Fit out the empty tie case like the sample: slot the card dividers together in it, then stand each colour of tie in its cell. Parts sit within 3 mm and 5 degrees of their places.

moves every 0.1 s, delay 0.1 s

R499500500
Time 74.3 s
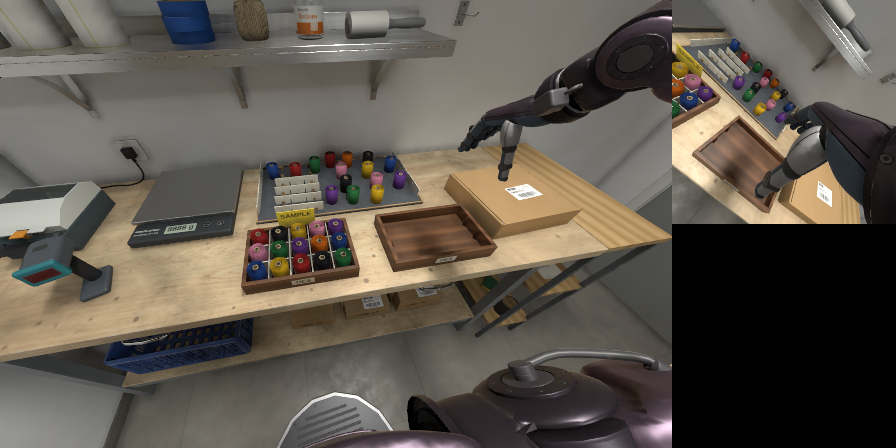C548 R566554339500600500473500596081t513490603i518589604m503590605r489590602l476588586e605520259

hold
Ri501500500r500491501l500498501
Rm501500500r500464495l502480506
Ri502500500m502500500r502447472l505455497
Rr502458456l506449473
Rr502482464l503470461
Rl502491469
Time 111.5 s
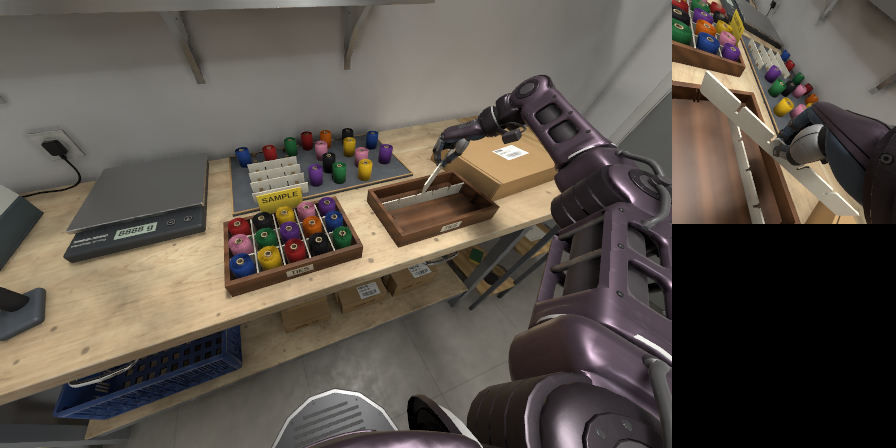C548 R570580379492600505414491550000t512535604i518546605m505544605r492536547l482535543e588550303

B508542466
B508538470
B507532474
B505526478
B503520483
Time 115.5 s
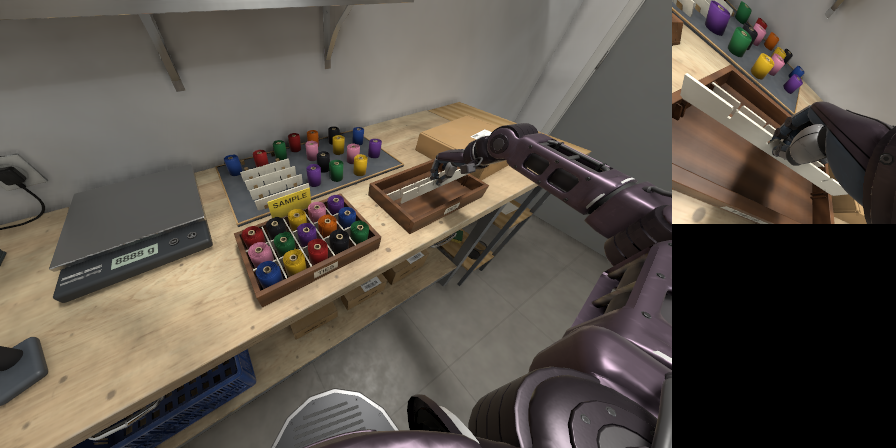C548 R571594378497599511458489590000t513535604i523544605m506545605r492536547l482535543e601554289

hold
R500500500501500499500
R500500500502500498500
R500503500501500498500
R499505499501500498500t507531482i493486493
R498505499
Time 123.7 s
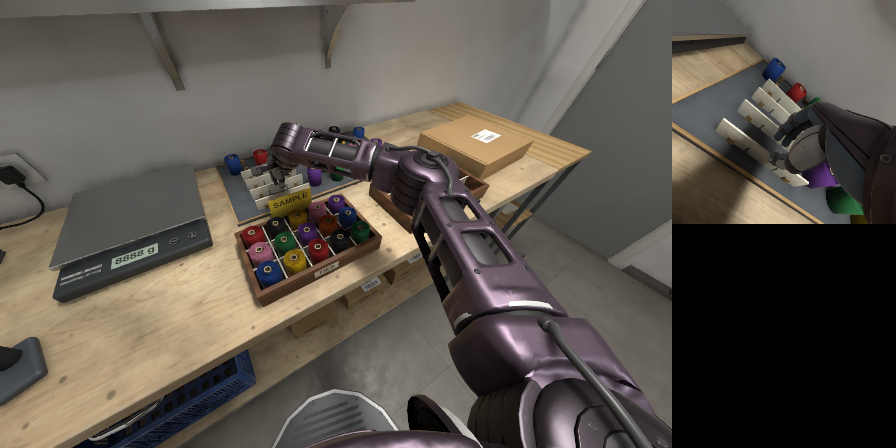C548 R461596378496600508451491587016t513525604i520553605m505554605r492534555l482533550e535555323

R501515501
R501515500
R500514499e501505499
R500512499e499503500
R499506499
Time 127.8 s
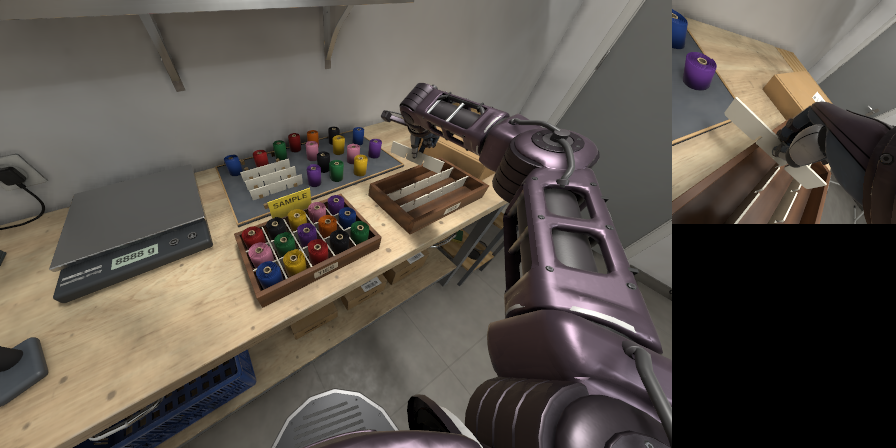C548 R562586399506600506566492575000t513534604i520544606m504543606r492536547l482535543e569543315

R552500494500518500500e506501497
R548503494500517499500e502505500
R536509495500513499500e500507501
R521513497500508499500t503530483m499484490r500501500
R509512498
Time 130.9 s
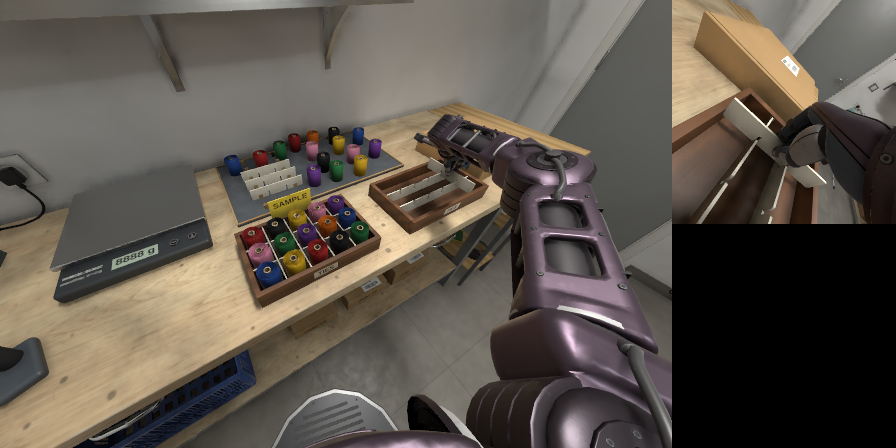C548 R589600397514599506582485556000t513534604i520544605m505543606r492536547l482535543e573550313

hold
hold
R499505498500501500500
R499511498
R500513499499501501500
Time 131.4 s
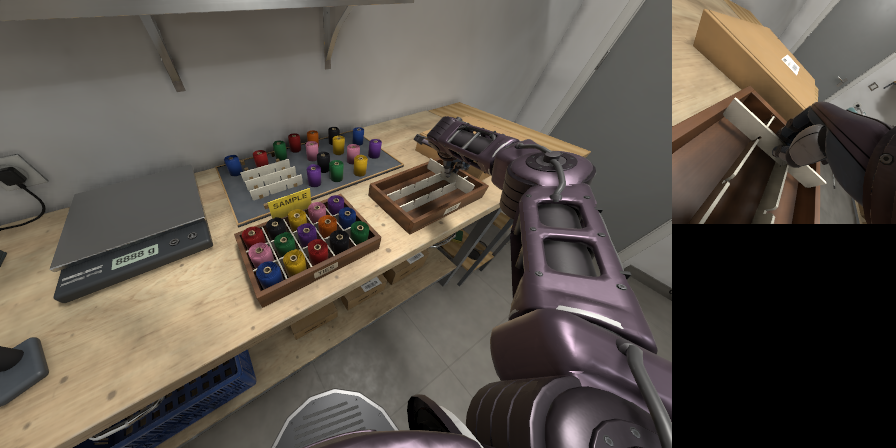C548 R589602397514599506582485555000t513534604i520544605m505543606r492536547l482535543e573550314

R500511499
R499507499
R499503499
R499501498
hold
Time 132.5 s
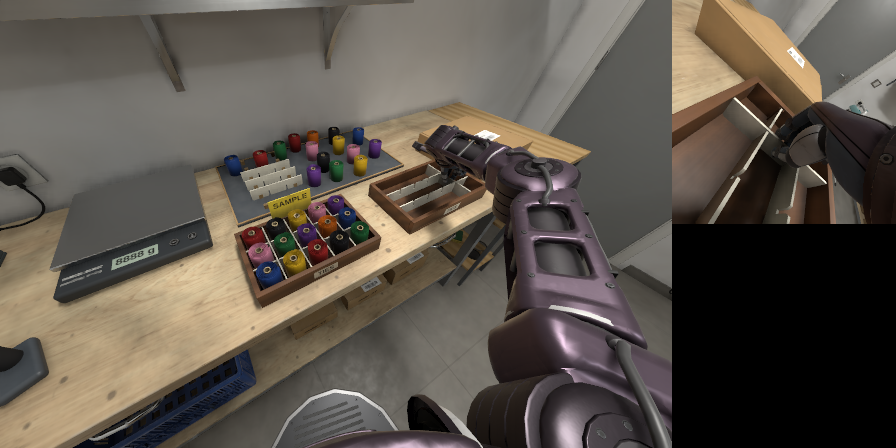C548 R589606397513599505583486555000t513533604i521545606m505544606r492536547l482535543e572553314

R499483499t499492500i500510500m500510499r500498502l500499503
R499473498t499494500i499507500m500508500r500499502
R500466498t500497500m500504500r500498505l501499505
R500463499l501499502e500481497
R499465499i500499500l500500501
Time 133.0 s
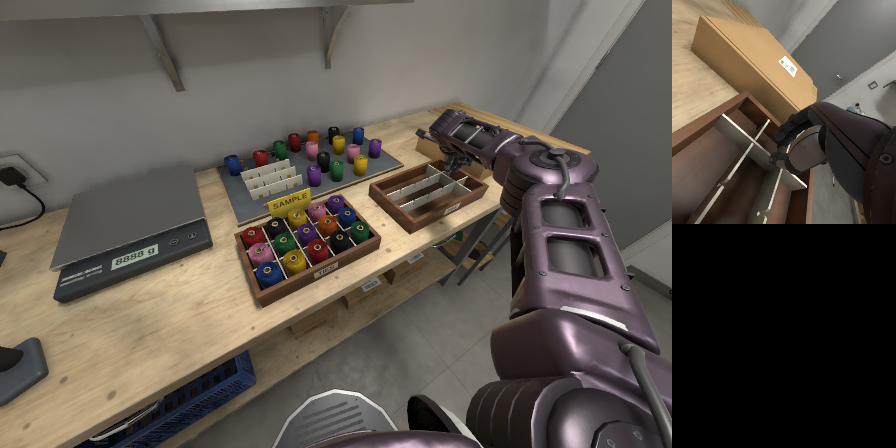C548 R589596397513599506583486555016t512525604i520554605m505554605r492535550l482534546e573548313

R499470499r500500502l500500501
R499478498
R499489498r500500502
Rl500500501
Rr500500502l500500501
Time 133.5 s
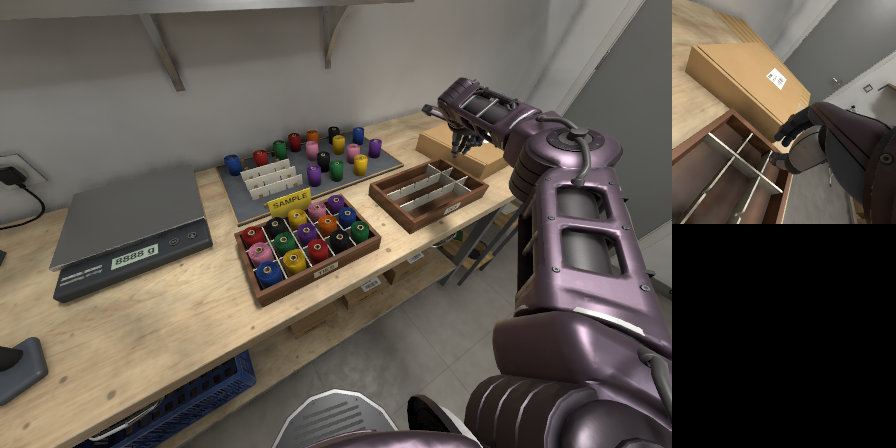C548 R589582397513599505583486555016t513525604i520553605m505554605r492534554l482533548e573542313

Rl500500501
hold
Rl501500501 B500499506
B500499516
B500498528
B500497538
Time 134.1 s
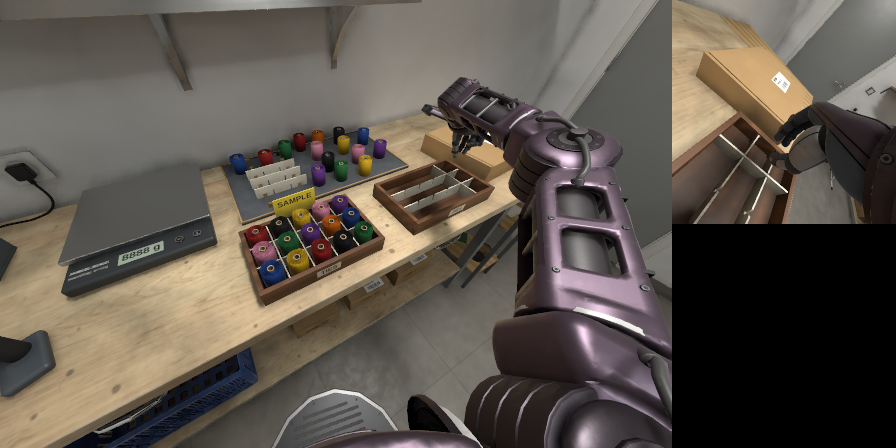C548 R589582397513599506583486555015t513525604i520553605m505554605r492534556l482533550e573542312

B500496548
R500499499 B500496557
B500496564
B500495570
B500494575
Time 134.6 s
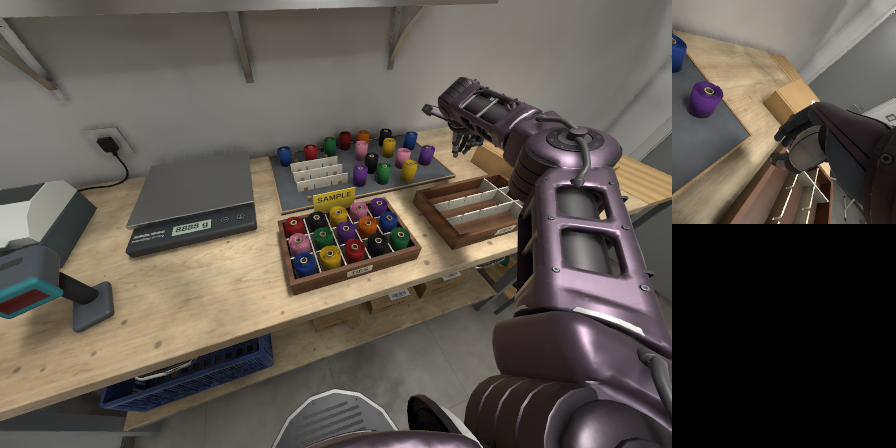C548 R589582397513599505583486555015t513525604i520553605m505554605r492534556l483533550e575542311

B500494578
B500495577
B500495576
B500494574
B500494570
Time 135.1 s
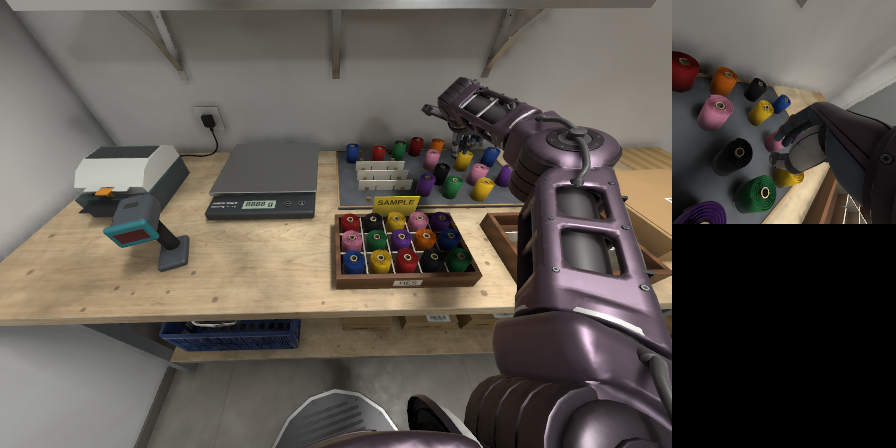C548 R589583397513599505583486555015t513525604i520553605m505554605r492534556l483533550e572542313

B500495564
B500496556
B500497548
B500498539
B500498528
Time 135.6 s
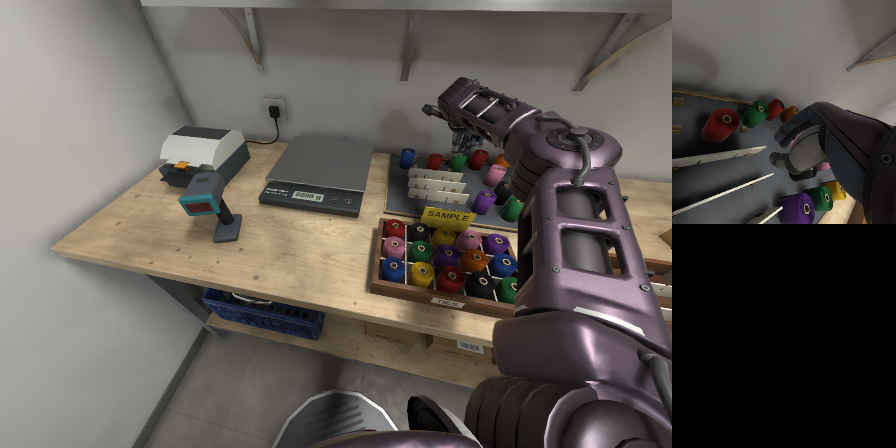C548 R589582397513599505583486555015t513525604i520553605m505554605r492534556l483533550e574542312

B500498516
hold
hold
hold
hold
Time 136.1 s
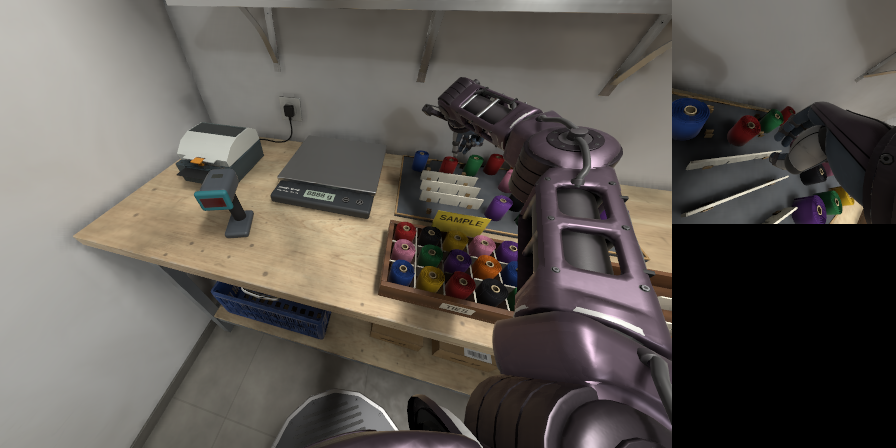C548 R589582397513599505583486555015t513525604i520553605m505554605r492534556l483533550e572542313

hold
hold
R498500499500497500500
R496500501500493500500
R494501502500489501500
R492502503500485502500
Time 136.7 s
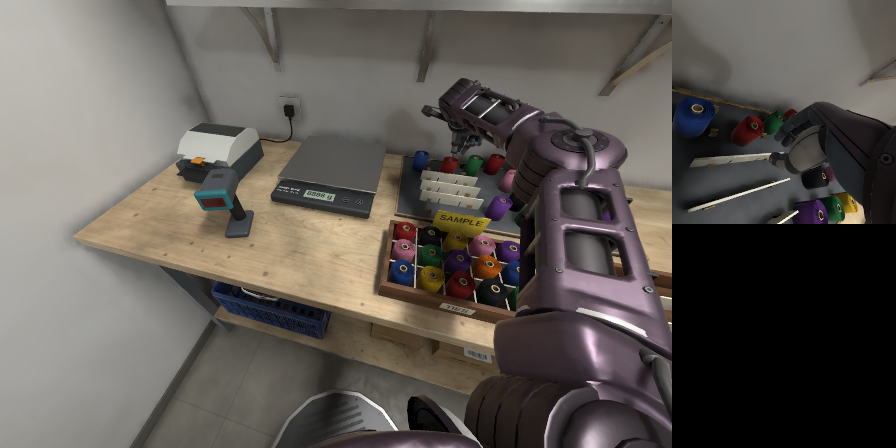C548 R588583398512599506578486560015t513525604i520553605m505554605r492534556l483533550e574542312

R492503503500483501500
R491503504500483501500
R491503504500483502500
R491503504500483502500
R491503504499483501500
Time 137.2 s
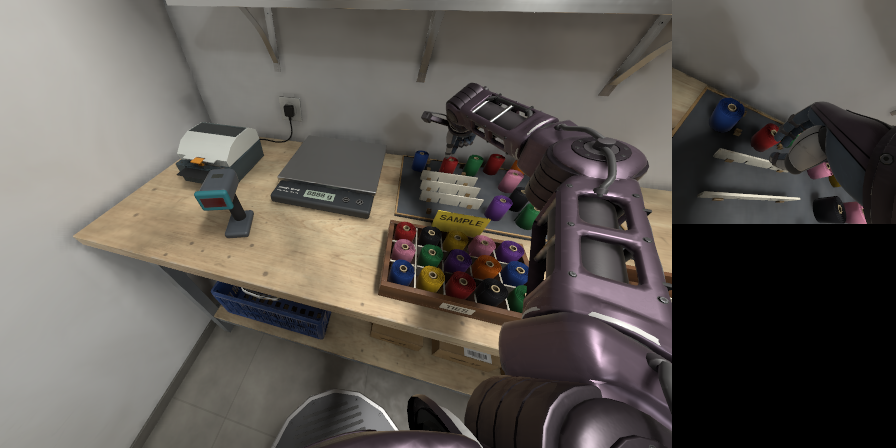C548 R583585400507599509556489582015t513525604i520553605m505554605r492534556l483533550e578543310

R492504504499483501500
R492507504500483501500
R492511504500485501500
R494516502499489501500
R496519501499494500500
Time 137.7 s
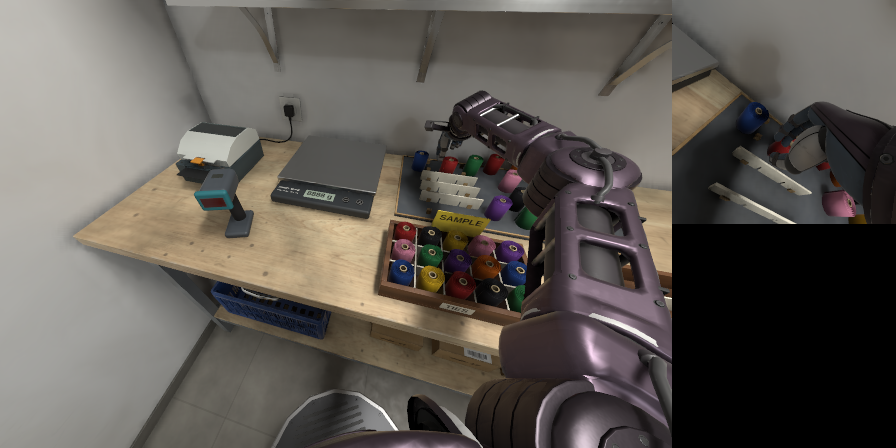C548 R579590403503600509530491595015t513525604i520553605m505554605r492534556l483533550e579547310

R498515500500498500500
R499510499
R499505498
R499503498
hold
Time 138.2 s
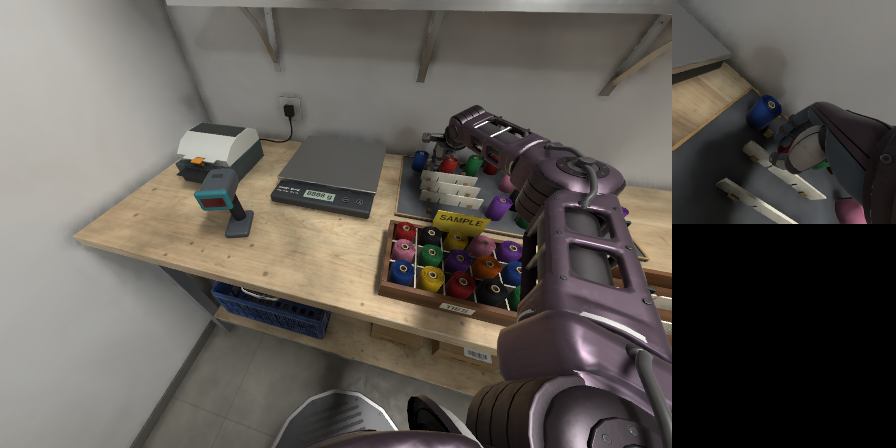C548 R579596404502600508526491596015t513525604i520553605m505554605r492534556l483533550e579550310

hold
hold
R500504499
R500510499501499500500e500503500
R500515499e500504500
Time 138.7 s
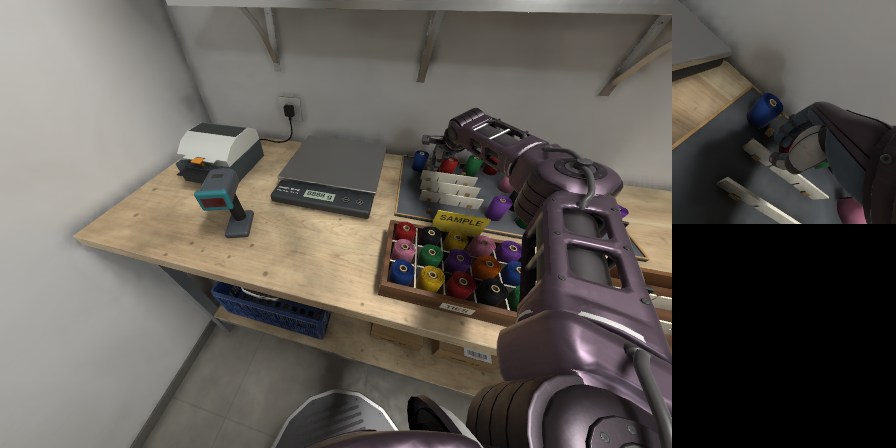C548 R579598404502600508526491596015t513525604i520553605m505554605r492534556l483533550e579551310

R500515498
R499514498
R499511498
R499506499
R499501499
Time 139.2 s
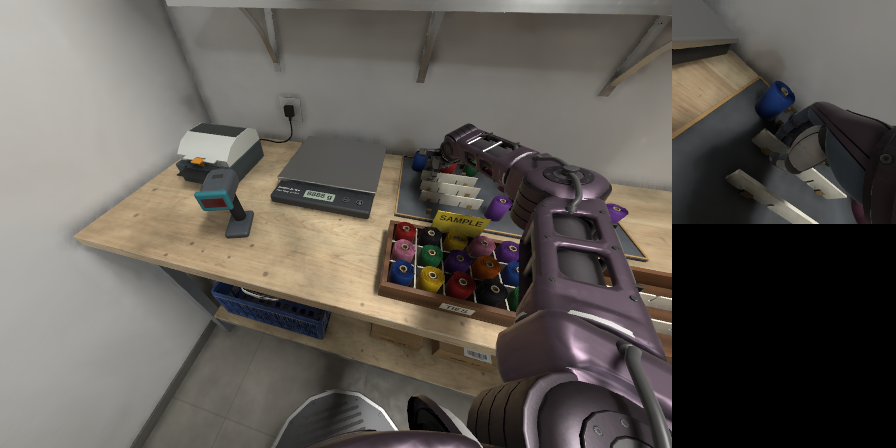C548 R579606404502600509526491596015t513525604i520553605m505554605r492534556l483533550e579554310

hold
hold
Rt500504500i500495500m500495500
hold
Rt500504500i500494500m500494500
Rt500504500i500494500m500494500
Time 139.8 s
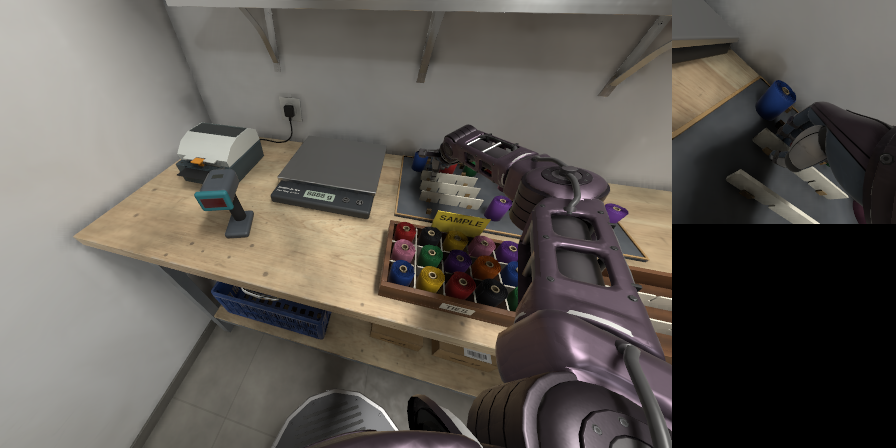C548 R579606404502600509526491596008t513529604i520549606m505549605r492534556l483533550e578554311

Rt500504500i500494500m500494500
Rt500504500i500495499m500495499
Rt500504500i500498499m500499499
Rt501511496i498492497m499493496r500500499l500500499
R499497498t503523489i496486494m498488493r500500497l500500498
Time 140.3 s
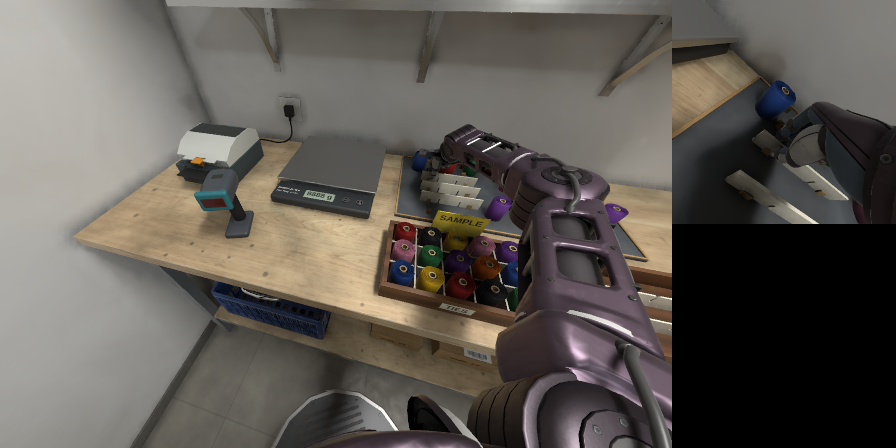C548 R579606404502600509526491596000t513532605i521545606m506545606r492534556l483533550e578554310

R499490498t504531482i494481491m498483490
R499480498l500500498
R499469498i493483492m496485491r500500498l500500498
R499463498r500500498
R499461499r500500498l500500498
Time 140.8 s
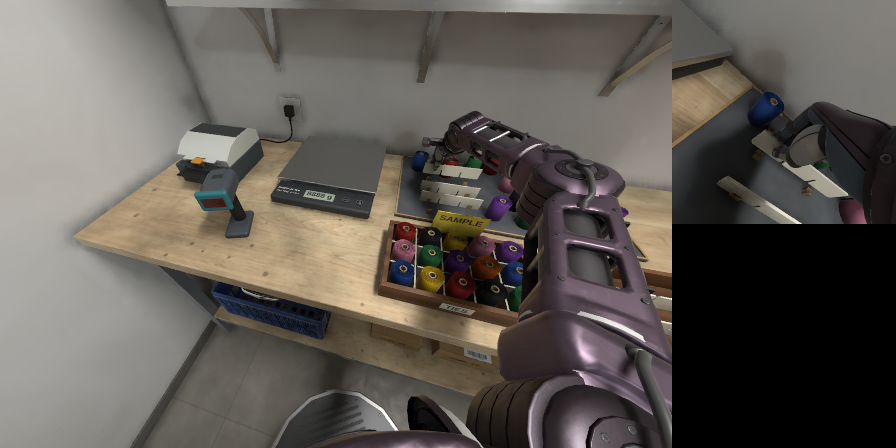C548 R579597404502600509526491596000t513534604i520543606m506543605r492534552l482533547e579551310

R499462499
R499469499t505529483i495483491r500500498l500501498
R499477499
R499488499r500500498l500501498
hold
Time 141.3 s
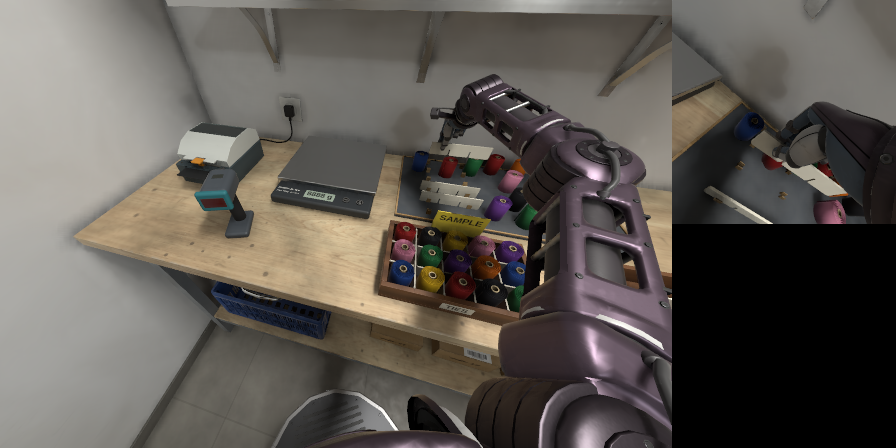C548 R579581404502600509526491596000t513534604i520543605m506543605r492534549l482534544e578544310

hold
R499499498r499501499
B499496499
B496490496
B492482493
B489475490
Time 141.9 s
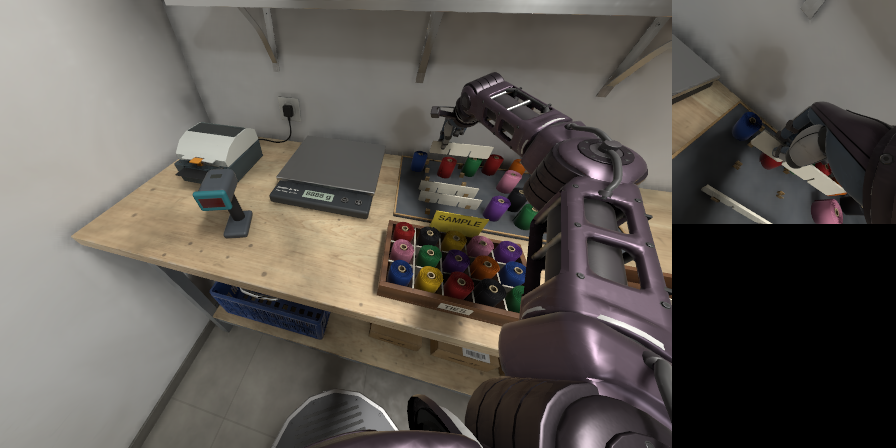C548 R579580404503600509526491596000t513534604i520543605m506544605r491535548l482535543e580544310

R502499498i495484492r500501499 B487469488
B485463485
B482457483
B480452482
B478449480
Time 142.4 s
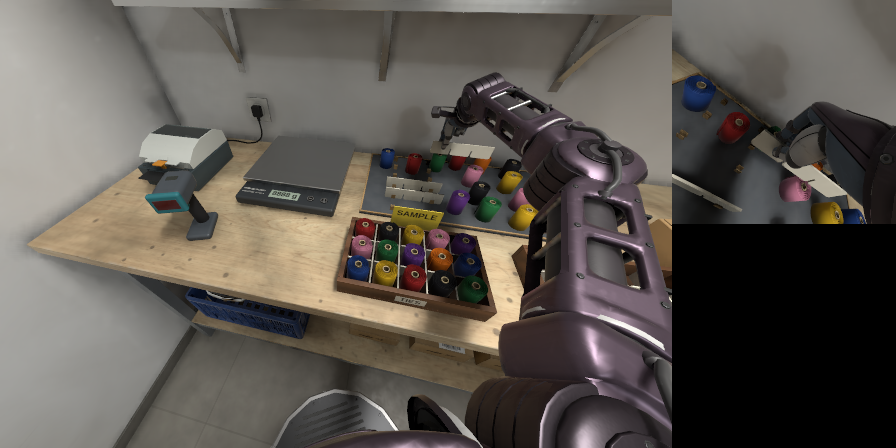C548 R579581404502600509526491596000t513534604i520543606m506543605r491535547l482535543e579544310

B476446479
B475444478
B475442477
B475441477
B475442477
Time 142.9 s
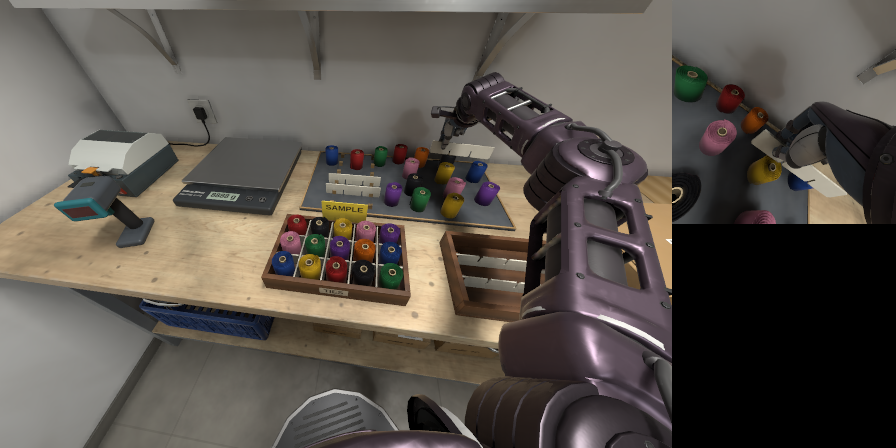C548 R579581404502600509526491596000t513534604i520543606m506543605r491535547l482535543e579544310

B475443477
R499498498500500500500 B476445478
B478448480
B480452482
B482457483
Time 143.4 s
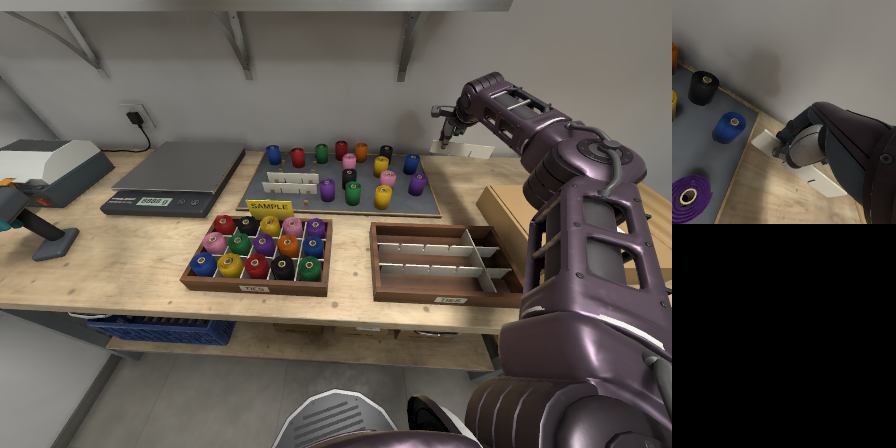C548 R579581404502600509526491596000t513534604i520543606m506543605r491535547l482535543e578544310

B483462485
B486468487
B489475490
Rt506529483m497484490r500501500 B493482493
B495488496
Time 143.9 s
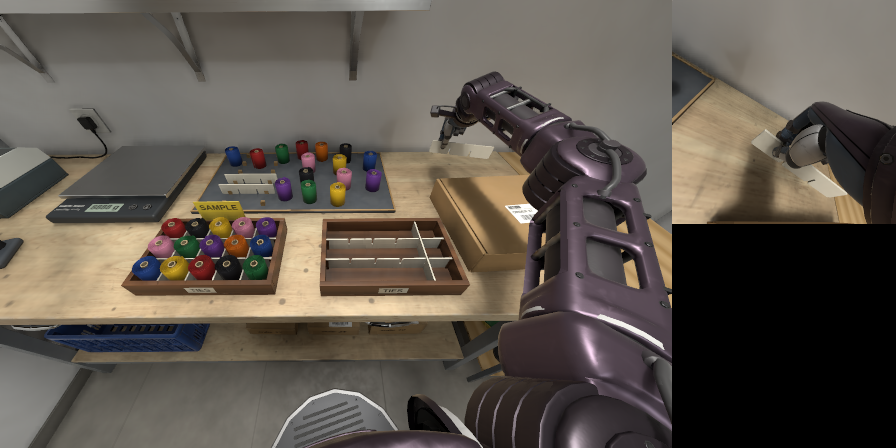C548 R578581404502600509526491596000t513534604i520543606m506543605r491535547l482535543e577544310

hold
hold
hold
hold
hold
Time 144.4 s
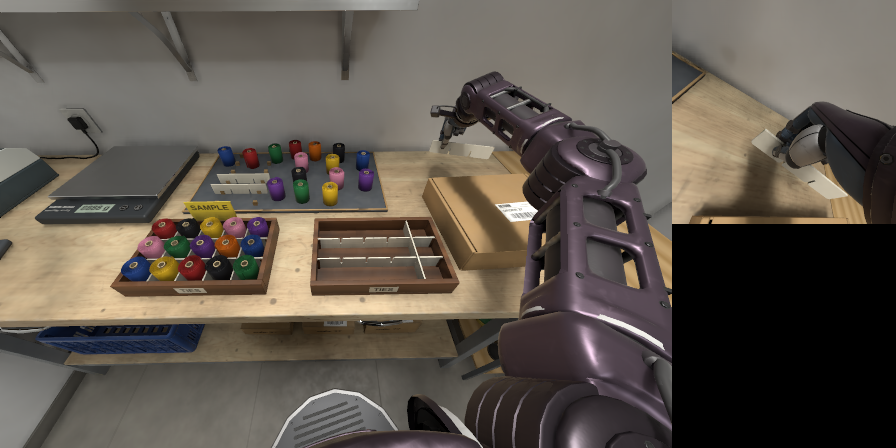C548 R579580404502600509526491596000t513534604i520543606m506543605r491536547l482535543e578544310

hold
hold
hold
R496499492500496500500
R492500484500492500500
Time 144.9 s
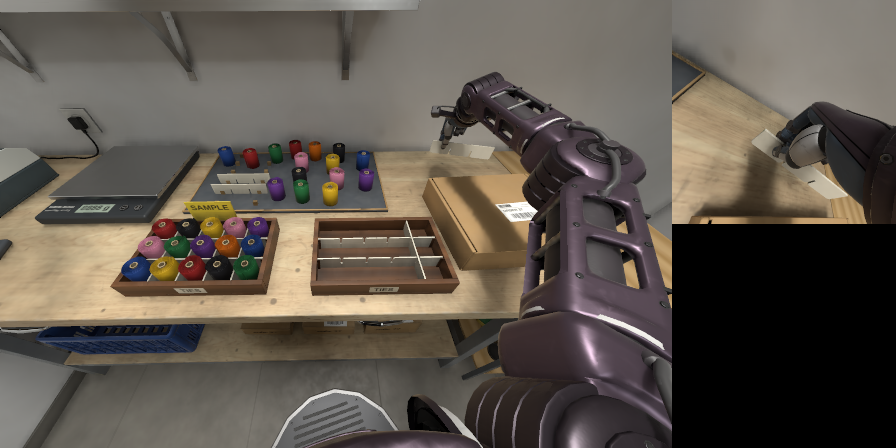C548 R579581404502600509526491596000t513534604i520543606m506543605r491536547l482535543e578544310

R489500476500487500500
R485500470500483500500
R483500468500481500500
R482500467500480500500
R482501467500480500500
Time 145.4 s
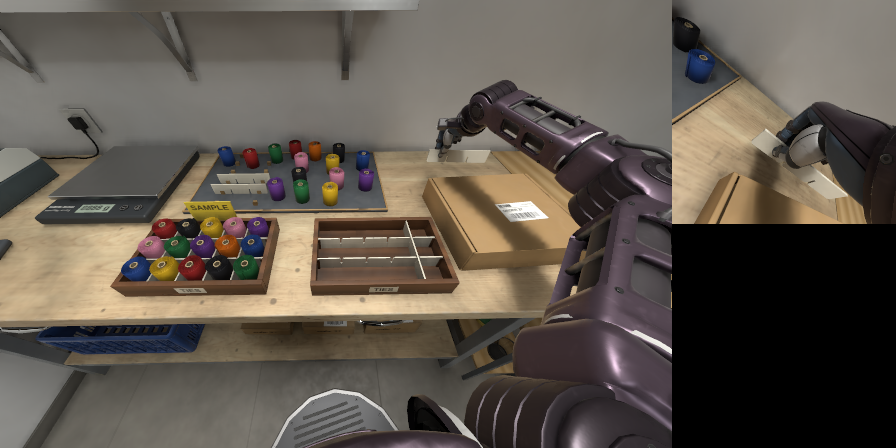C548 R573581392500600509501491600000t513534604i520543606m506543605r491536547l482535543e591546300

R482501467499480501500
R482501467499481501500
R482501467500481500500
R482502467500480500500
R483501467499480500500
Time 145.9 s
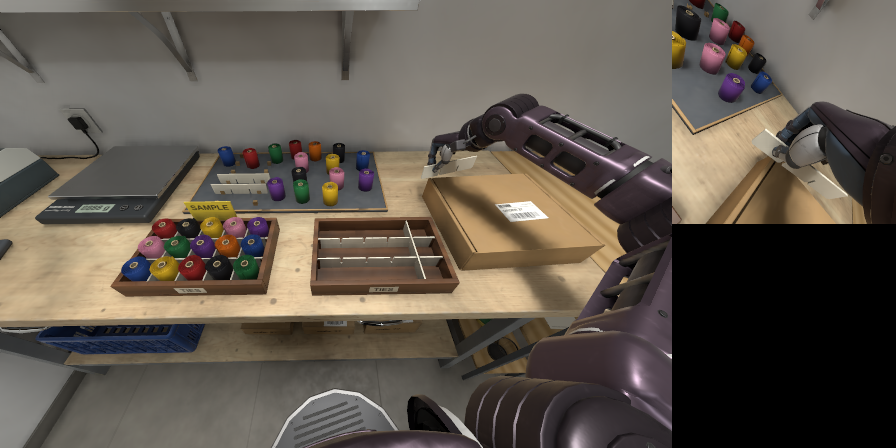C548 R563582374497600509466490594000t513534604i520543606m506543605r491536547l482535543e601548289

R483501468499480500500
R482502468499480500500
R482502468499480500500
R483501468500481500500
R482501468500481500500
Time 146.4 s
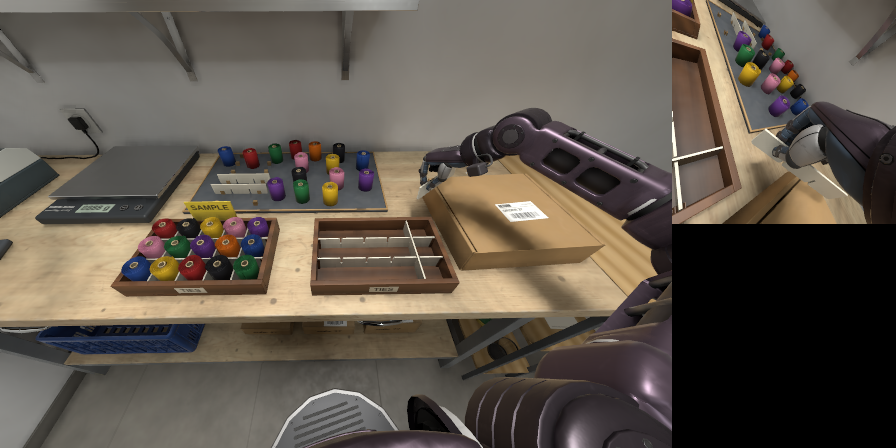C548 R554583357495600507434491575000t513534604i520543606m506543605r491536547l482535543e606550281

R482501467499480500500
R482502468499480500500
R482502469499481500500
R483501469499481501500
R483501468500480500500i496484492m498483489
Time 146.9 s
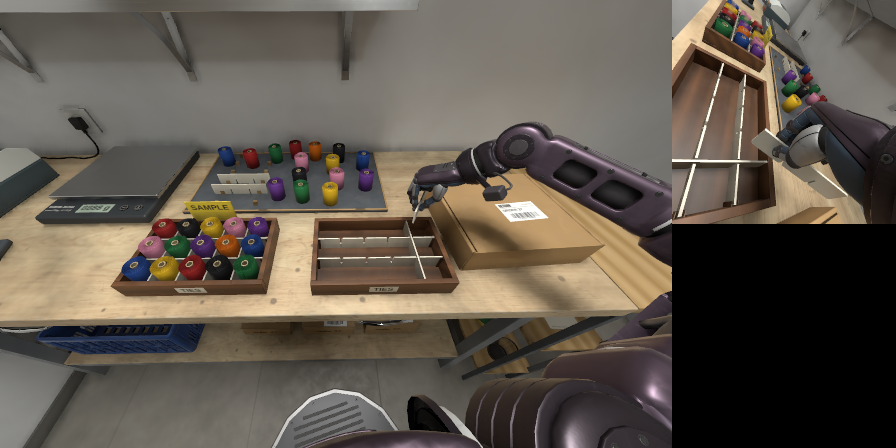C548 R545584340493600505412491547000t513534604i520543606m506543605r491536547l482535543e608551276

R483502468500481500500
R482502469499481500500
R482503469499481500500m499485490
R483505471500482500500
R487510478500486500500
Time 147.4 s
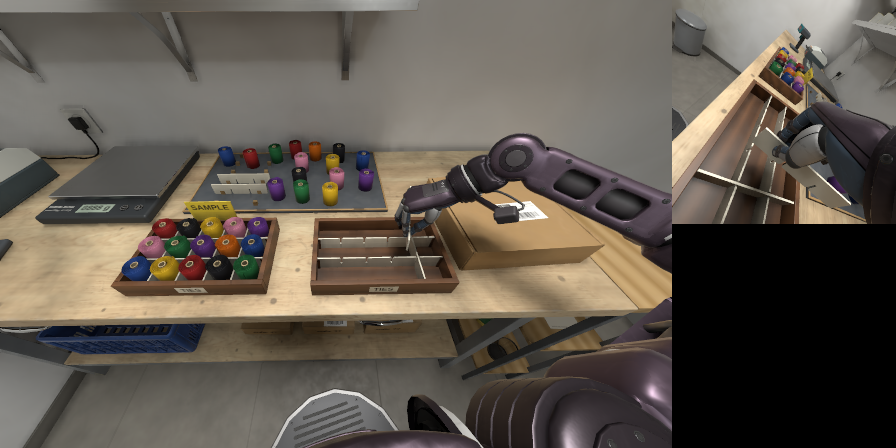C548 R536585323492600502401491513000t513534603i519544606m505543605r491536547l482535543e608552275

R491515485499491500500
R496514493499496500500
R498510498
R499507499
R499505500
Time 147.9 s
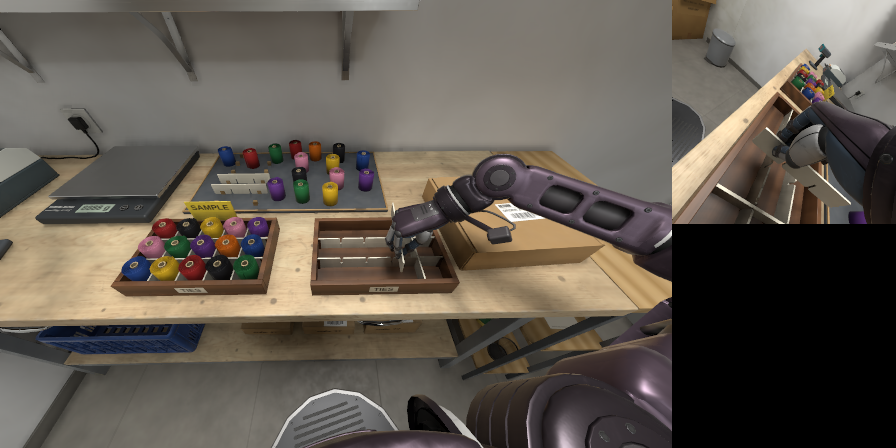C548 R532592316491600500400491498000t513534603i519544606m505543605r491536547l482535543e608553276

R499503500
R499502500
hold
hold
Rt504528484
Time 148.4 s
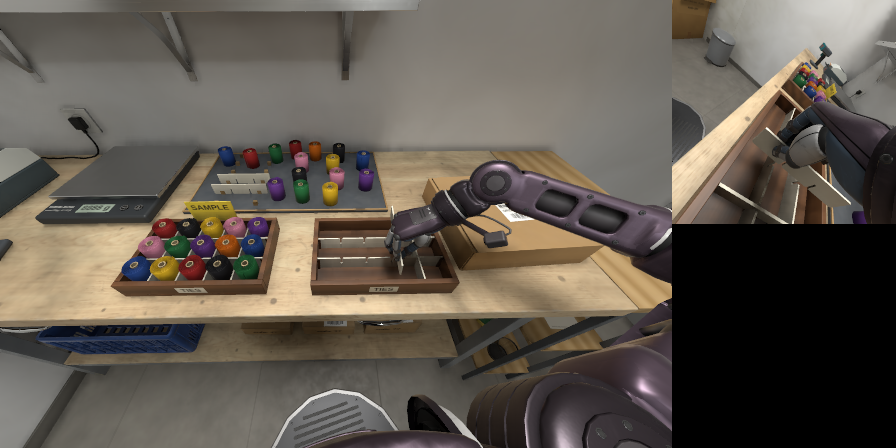C548 R532593316491600500400491498000t513534603i519544606m505543605r491536547l482535543e608553276

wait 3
R499500500
hold
hold
R499500500500498502500
R499500500500497504500
R499500499500497505500
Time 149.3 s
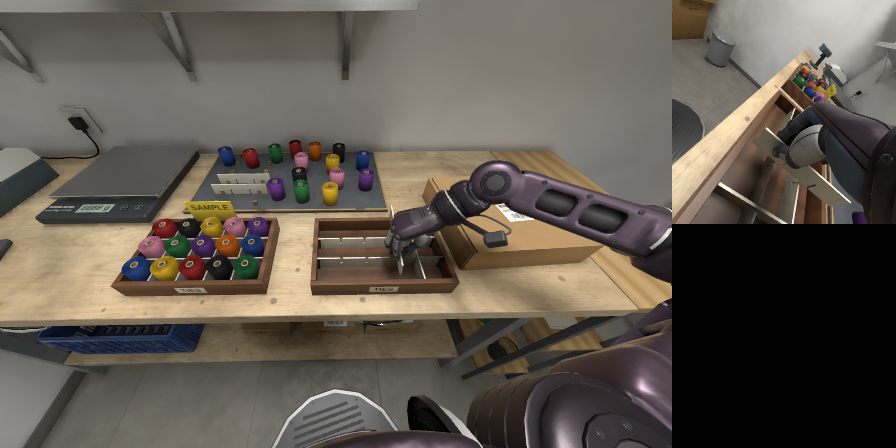C548 R532593316490600500401490497000t513534603i519544606m505543605r491536547l482535543e608553276

R499500499499497505500
R499500499499498504500
R499501499500498503500
R500503499500498502500
R500504499
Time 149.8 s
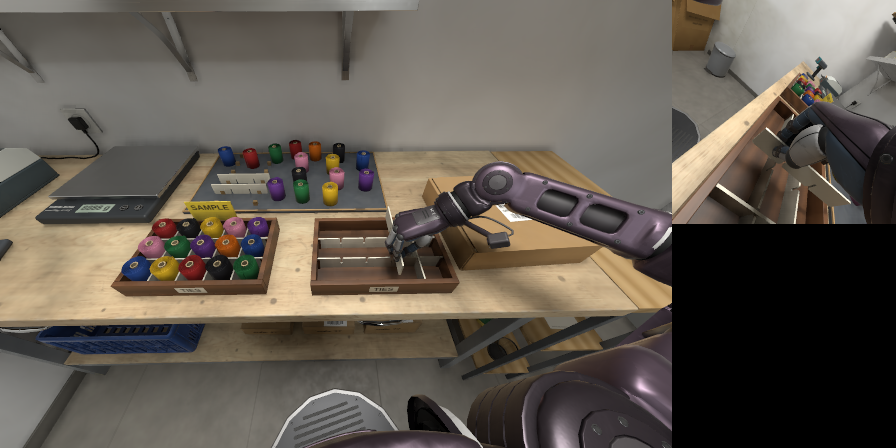C548 R532594316482598498402482492000t513534603i519544606m505543605r491536547l482535543e609553274

hold
hold
hold
R498501499503501500500
R498502498505501500500
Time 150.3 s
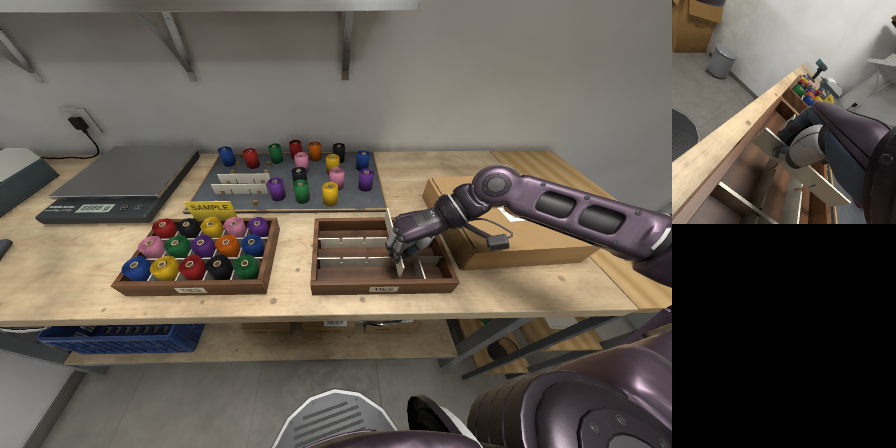C548 R532595316481598498402481492000t513534603i519544606m505543605r491536547l482535543e609553274

R499504498
R499506499502500499500
R499505499
R499504498500500500500
R499503498499500500500
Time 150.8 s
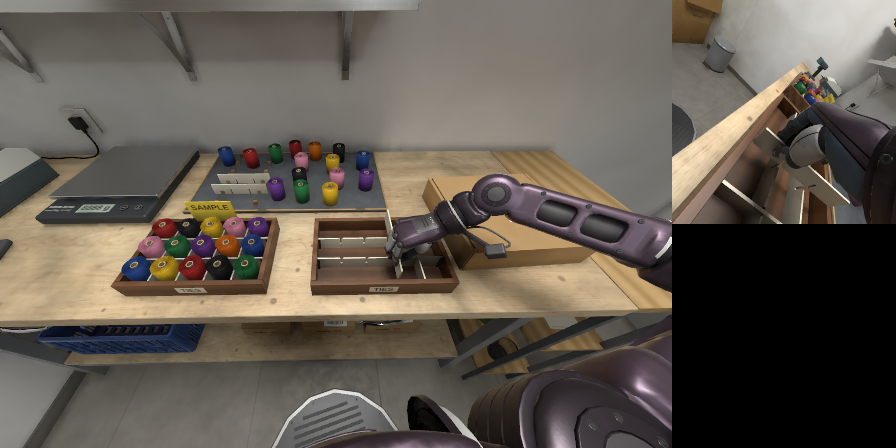C548 R532597315482598503402482492000t513534603i519544606m505543605r491536547l482535543e609554273

R499504499498500500500
R499505499497500500500
R499505499496500500500
R499505498497500499500
R499504497498500499500
